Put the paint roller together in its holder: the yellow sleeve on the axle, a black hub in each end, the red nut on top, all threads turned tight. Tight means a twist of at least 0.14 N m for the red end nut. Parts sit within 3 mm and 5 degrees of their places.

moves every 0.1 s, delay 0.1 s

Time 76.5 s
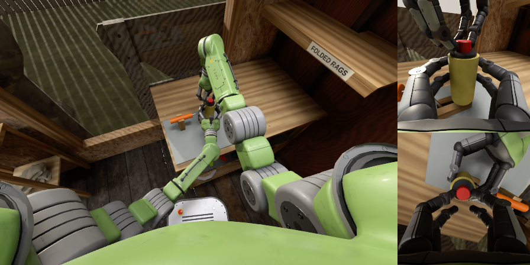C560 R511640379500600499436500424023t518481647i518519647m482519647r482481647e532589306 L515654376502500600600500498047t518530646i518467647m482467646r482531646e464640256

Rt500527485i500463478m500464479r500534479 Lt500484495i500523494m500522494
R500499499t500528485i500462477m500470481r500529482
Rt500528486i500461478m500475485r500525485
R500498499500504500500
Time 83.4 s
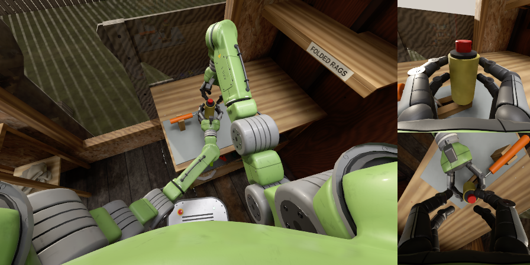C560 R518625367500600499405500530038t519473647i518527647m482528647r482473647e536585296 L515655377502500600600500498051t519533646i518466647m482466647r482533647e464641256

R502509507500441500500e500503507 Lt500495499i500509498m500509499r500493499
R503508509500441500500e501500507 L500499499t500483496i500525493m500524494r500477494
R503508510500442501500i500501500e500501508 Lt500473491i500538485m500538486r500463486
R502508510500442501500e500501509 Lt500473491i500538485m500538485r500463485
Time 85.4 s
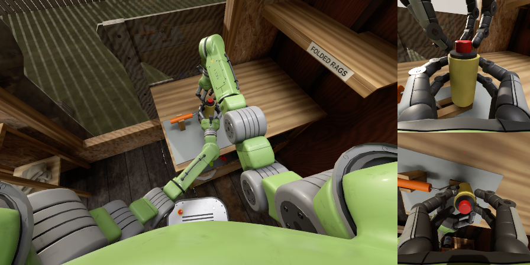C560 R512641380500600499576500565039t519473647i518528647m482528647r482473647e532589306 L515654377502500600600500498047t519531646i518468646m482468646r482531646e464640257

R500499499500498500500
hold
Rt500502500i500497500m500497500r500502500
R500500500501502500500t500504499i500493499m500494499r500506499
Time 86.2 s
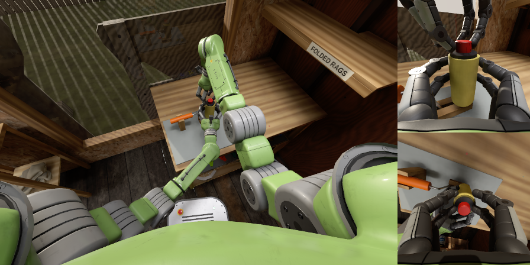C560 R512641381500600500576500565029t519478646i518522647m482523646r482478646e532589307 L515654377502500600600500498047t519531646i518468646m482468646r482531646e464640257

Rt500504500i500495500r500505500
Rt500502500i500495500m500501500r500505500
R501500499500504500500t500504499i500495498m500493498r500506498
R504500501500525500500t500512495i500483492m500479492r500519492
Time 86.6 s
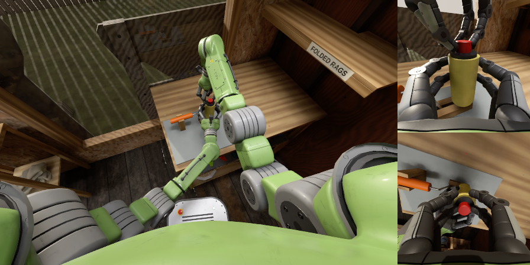C560 R512641381500600500578500563017t519484646i518517647m482521647r482481647e532589307 L515654377502500600600500498047t519531646i518468646m482468646r482531646e464640257

R507499503500547500500t500519491i500473486m500468485r500529485
R509499502500559500500m500469485r500529485
R509499500500562500500t500506497i500490496m500474489r500524489
R509498497500562499500t500499500i500501501m500485494r500515494
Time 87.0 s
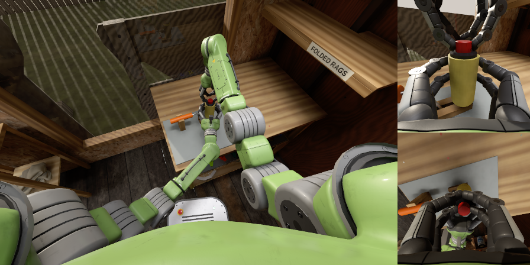C560 R515641382500600500600500502000t519493642i518504641m482518646r482483646e533592308 L515654377502500600600500498047t519531646i518468646m482468646r482531646e464640256

R509498495500562499500t500492502i500510504m500495498r500504498
R507499493500562499500t500491503i500512504m500496499r500503499
R506499492500562500500t500495502i500507503m500493498r500506498
R505499491500562500500t500506498i500493497m500484494r500516494
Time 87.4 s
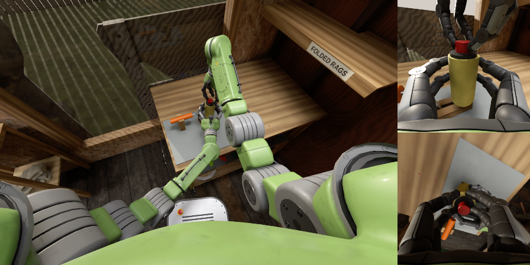C560 R518641380500600499565499424011t519485645i518513644m482518646r482482646e535597308 L515654377502500600600500498047t519531646i518468646m482468646r482531646e464640257

R503499490500562499500t500516493i500479490m500473488r500527488e502504494 Le501500500
R501499490500562499500t500518491i500475486m500468483r500532483e501498493
R498498490500562500500t500511494i500484491m500470485r500529485e500497493
R496498490500562500500t500503498i500494497m500479491r500521491e500497494 Le501498501
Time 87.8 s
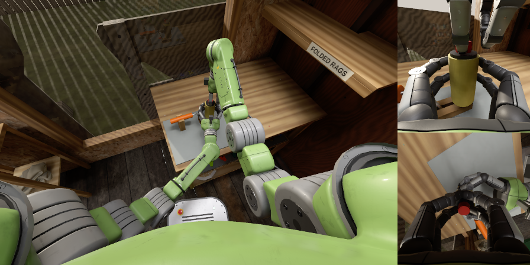C560 R519642376501600500482500402000t519493642i518504641m482517646r482483646e535601305 L515655377502500600600500498047t519531646i518468646m482468646r482531646e464641257

R495498491500562500500t500496501i500504502m500489496r500511496e499498496
R493498492500562500500t500490503i500513504m500497499r500503499e498499497
R492498494500562500500i500512504m500497499r500503499e496500499
R491499496500562500500t500497502i500505502m500493498r500507498e496498500 Le501501501
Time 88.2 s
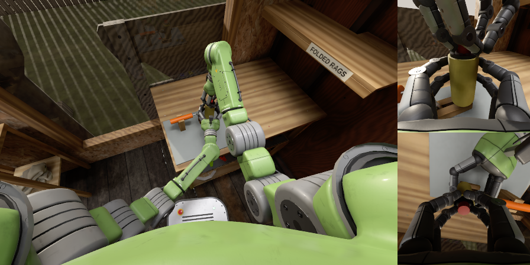C560 R517642373500600500412500452008t519486644i518510643m482518646r482481646e535601302 L515655377502500600600500498047t519531646i518468646m482468646r482531646e464641257

R490499497500562500500t500510497i500488495m500480492r500520492e496499502
R490499499500562500500t500520490i500473485m500468483r500532483e495499504
R491499502500562500500t500521489i500471483m500464479r500537479e495499505
R491498504500562500500t500511494i500485491m500469483r500532483e495498506
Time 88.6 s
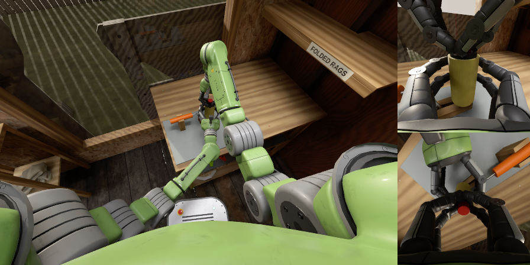C560 R513641373500600499407501537000t519493642i518504640m482516646r482482646e533600302 L515655377502500600600500498047t519531646i518468646m482468646r482531646e464640257

R492498505500562500500t500503498i500494498m500478490r500523490e495501508 Le500500501
R494498507501562500500t500497501i500504502m500487495r500513495e496500508
R496498508501562500500t500493502i500509504m500493497r500508497
R498498508501562500500t500491502i500513504m500497498r500504498
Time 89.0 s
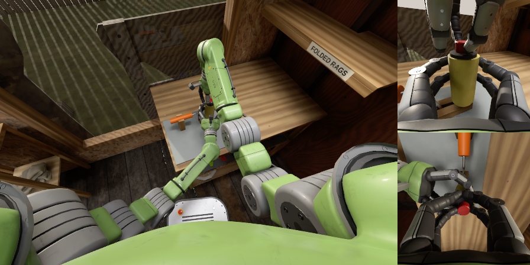C560 R511641376500600499469501595000t519491642i518505641m482517646r482482646e532600305 L515654377502500600600500498047t519531646i518468646m482468646r482531646e464640256

R500498508501559500500t500486503i500517505m500504500r500497500
R500498505500538500500t500485503i500518504m500509501r500491501
R500498501500515500500i500513502m500509501r500491501
Rr500493501
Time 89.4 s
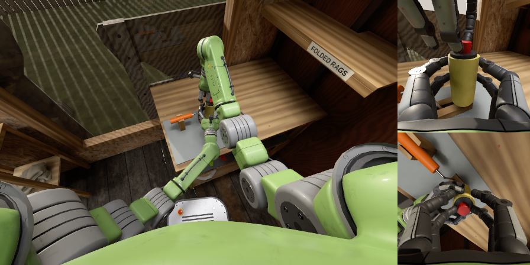C560 R510641379500600499535501594033t519475646i518524647m482523646r482477646e531602309 L515654377502500600600500498047t519531646i518468646m482468646r482531646e464640257

Rm500503500r500497500
R501500498500496500500
R503500496500477500500
R506499493500457500500t500501500i500499500
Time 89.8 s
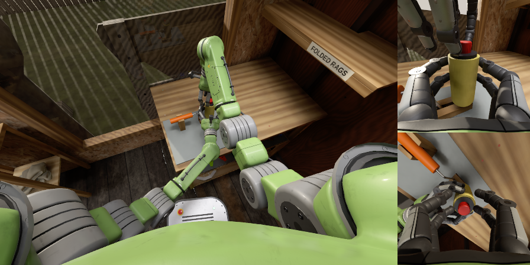C560 R511641379500600499531501595041t519472647i518528647m482527647r482472647e531602308 L515654377502500600600500498047t519531646i518468646m482468646r482531646e464640257

R510499494500446500500
R512499498500443500500
R512499503500443500500e506486500 Le500499501
R509499507500443500500e504485505
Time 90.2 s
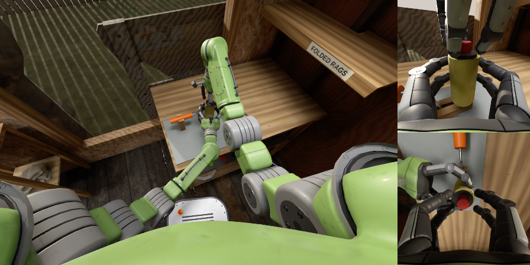C560 R515641377500600499456501590039t519472647i518528647m482527647r482472647e533600306 L515654377502500600600500498047t519531646i518468646m482468646r482531646e464640257

R504499510500443500500e502484507 Le501499501
R499499510500443501500t500502500i500498500m500498500r500503500e499485509
R495499506500443501500t500504499i500494499m500493499r500506499e498486506 Le501500501
R492499502501443500500t500502500i500498500m500498500r500502500e497487502 Le501501501
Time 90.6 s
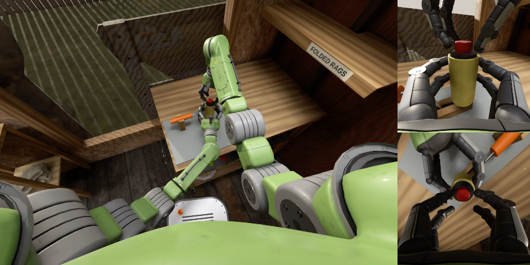C560 R516642382500600499404500530037t519474647i518527647m482527647r482474646e534594308 L515655377502500600600500498047t519531646i518468646m482468646r482531646e464641257

R491500499501444500500t500505499i500493498m500493498r500506498
R491499497500444500500t500501500i500498500m500498500r500502500e496495500
R491499495500443500500t500506501i500493501m500493501r500507501e496499499
R493499494500446500500t500507501m500495501r500506501e497503497
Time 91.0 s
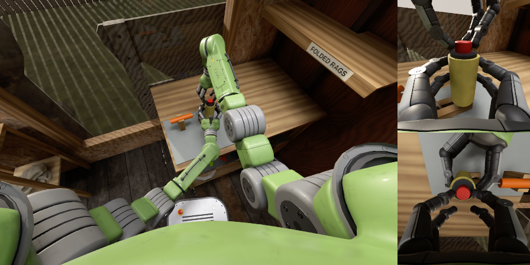C560 R513641381500600499413500451028t519477646i518521646m482521646r482478646e532590308 L515655377502500600600500498047t519531646i518468646m482468646r482531646e464641257

R496499495500466501500t500507498i500490497m500490497r500509497e499502498
R498499497500487500500t500517493i500475489m500476489r500523490
R500499499500498500500t499526486i500463478m500466479r500534480
R500499499t499527485i500462477m500471481r500529482
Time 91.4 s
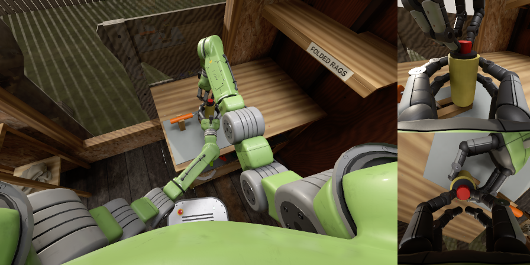C560 R511641380500600499439500421019t519482646i518517646m482505641r482493642e532590307 L515655377502500600600500498047t519531646i518468646m482468646r482531646e464641257

Rt500529485i500461476m500475484r500526484
R500497499500503500500t500528486i500461477m500475485r500525485
R502497501500521500500
R505497503500540500500
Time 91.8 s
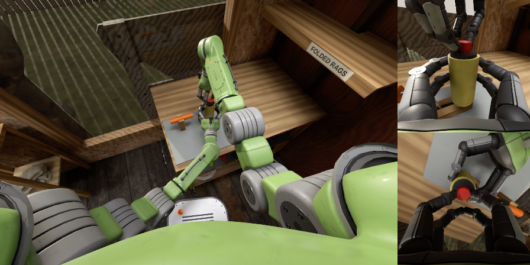C560 R511642380500600499436499423018t518483645i518517646m482505641r482495641e532591307 L515655377502500600600500498047t519531646i518468646m482468646r482531646e464641256

R507498504500550499500e502504507
R507498503500552499500e502502504
R508497501500553499500
R508497499500553500500
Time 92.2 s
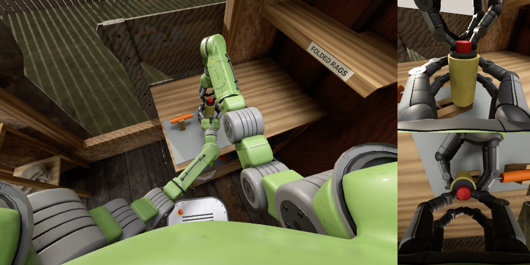C560 R514641382500600499401500483018t518483646i518517646m482504641r482495641e533592308 L515654377502500600600500498047t519531646i518468646m482468646r482531646e464641256

R508498497500553500500
R507497496500551500500
R506497496500543500500
R504497496500534500500
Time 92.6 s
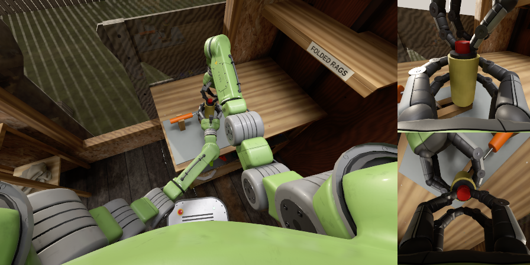C560 R517641381500600500415500553017t517484645i518517646m482504641r482495641e534597308 L515654377502500600600500498047t519531646i518468646m482468646r482531646e464641256

R503497496500529500500
R502498495500528500500
R502498495500528500500
R502498495500528500500t502526487i499461477e501500500
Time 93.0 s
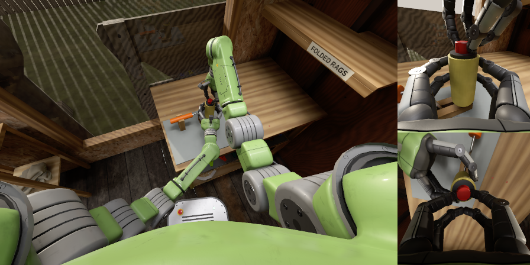C560 R519641380500600500444500583017t517484645i518517646m482504641r482495641e535600307 L515654377502500600600500498047t519531646i518468646m482468646r482531646e464641256

R501497495500528500500i499461477e501495498 Le501498501
R501498495500529500500i498461477e501497498
R499499493499529501500i498463478m500476485r500524485e501499498
R497498494500528501500i498464479m500477486r500524486e500500498
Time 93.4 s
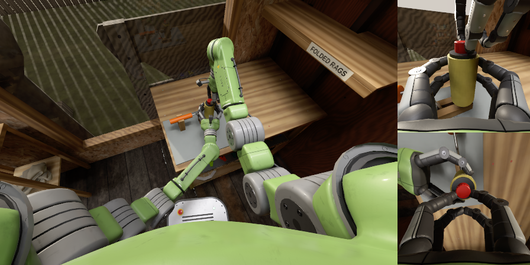C560 R520641378501600500481500598015t517484646i518515646m482504641r482495641e535601306 L515655377502500600600500498047t519530646i518467646m482468646r482530646e464641256

R496498494500528500500t502524488i498465480m500478487r500523487e499502499
R495498493500528500500t502523488i498466480r500522487e499504498
R493498493500528501500t501520490i497470483m500480488r500521488
R492497494500526501500t501514494i498479489m500485492r500515492
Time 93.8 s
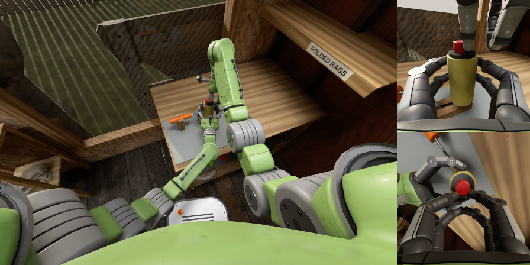C560 R521641376501600500521500598008t518487645i518511645m482505642r482495642e536602305 L514654377502500600600500498047t519529645i518466647m482466646r482529646e464641257

R493497496500517501500t501504499i499493498m500495498r500505498 Lt500486496i500527493r500479494
Rt501499500i500501500m500501500r500499500 Lm500527493r500480494
Rt501498500i500502500 Lt500487497m500526493
Rt501498500i500502500m500501500r500499500 Li500526493r500481495
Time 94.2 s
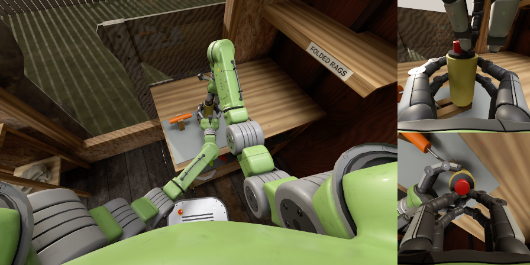C560 R520641375501600500540500591012t517485645i518513646m482506642r482493643e535603304 L514654377502500600600500498047t519529645i518465647m482466646r482529646e464641257

Rt501499500i500501500m500502500r500498500
Rt501496499i500504499m500508501r500492501
Rt501489500i500510500m500516503r500485503 Lt499487497i501525494m501525494r501482495
Rt501488500i500511499m500516503r500485503
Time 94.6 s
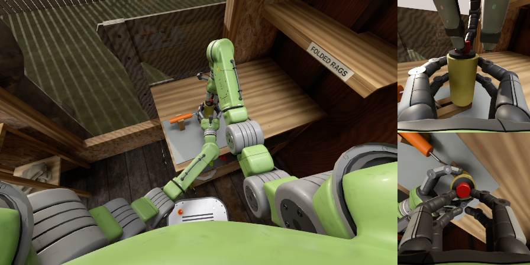C560 R519641375500600500540500591024t518480646i518519646m482511643r482488643e536603304 L515655377502500600600500498047t519529646i518466647m482466646r482529646e464641257

Rt501492501m500512503r500488503 Lt500487497i501524494m501524494
Rt500499500i500503500m500507501r500493501 Li501523494m501523494
Rt500502500i500500501m500504501r500496501 Lr501482495
hold
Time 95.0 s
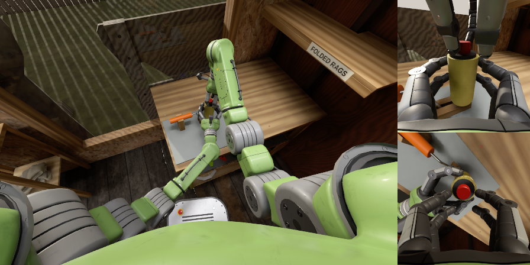C560 R519641375500600500540500592041t518471646i518528646m482526646r482474646e536603304 L515655377502500600600500498047t519530646i518466647m482466646r482530646e464641257

hold
Rr500499500
Rm500501500
Lt500488497i501522495r500483496
R500498499m500501500r500499500 Lt500491498i500517497m500517496r500487497
R500488498 Lt500497499i500506499m500506499r500495499
R500475496 Lt500501500i500499500m500499500r500501500
R500462491e500467495 Lt500501500i500499500m500499500r500501500e501501501
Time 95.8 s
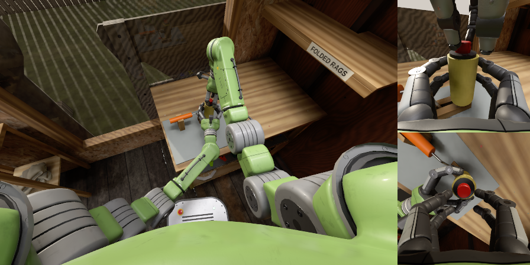C560 R519638375500600500540500592040t518472646i518528647m482528646r482472647e536602304 L515655377502500600600501498049t519531646i518466647m482466647r482530646e464641257

R499456486e501457489 Lt500502500i500499500m500499500r500502500e501502501
R500460484 Lt500502500i500499500m500499500r500502500
R500471487e501483494 Lt500506500i500495500m500495500r500507500e501496502
R500485493e500486497 Lt500509500i500492500m500492500r500510500e501496502
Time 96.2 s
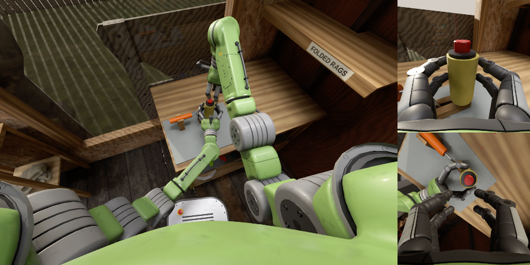C560 R519622370500600500540500592040t518472646i518528647m482528646r482472647e536588300 L515655377502500600600500498053t519533646i518463647m482463647r482532646e464641257

R499494497 Li500494500
Li500498499m500498500
L499499497
L499499486
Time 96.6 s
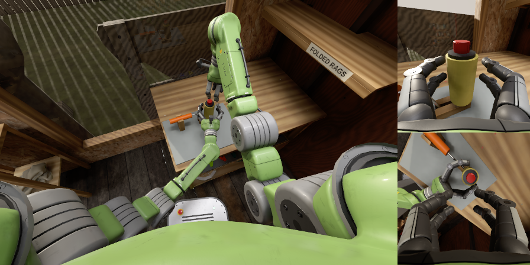C560 R519621369500600500540500592040t518472646i518528647m482528646r482472647e536585299 L515656377502500600600500498067t519541646i518458647m482457647r482541646e464641257

L499499473
L499498459t500501500
L499499451
L499500456
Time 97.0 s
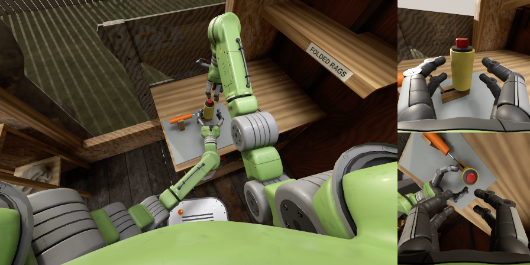C560 R519620369500600500540500592040t518472646i518528647m482528646r482472647e536585299 L515655364502500600600500498068t519542646i518458646m482458647r482542646e460643250

L499499467
L499499482
hold
hold
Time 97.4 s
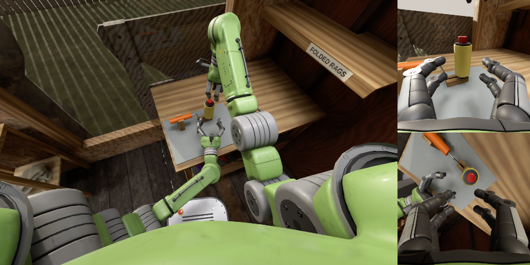C560 R519620369500600500540500592040t518472646i518528647m482528646r482472647e536585299 L515655353502500600600500498068t519542646i518458646m482458647r482542646e454644243

hold
hold
hold
hold
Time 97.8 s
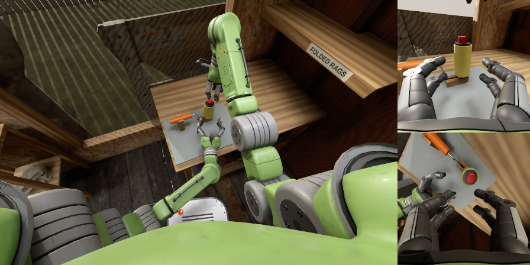C560 R519620369500600500540500592040t518472646i518528647m482528646r482472647e536585299 L515656353502500600600500498068t519542646i518458646m482458647r482542646e454644243

hold
hold
hold
hold
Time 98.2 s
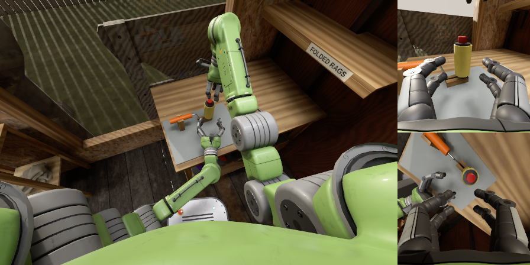C560 R519620369500600500540500592040t518472646i518528647m482528646r482472647e536585299 L515656353502500600600500498068t519542646i518458646m482458647r482542646e454644243

done
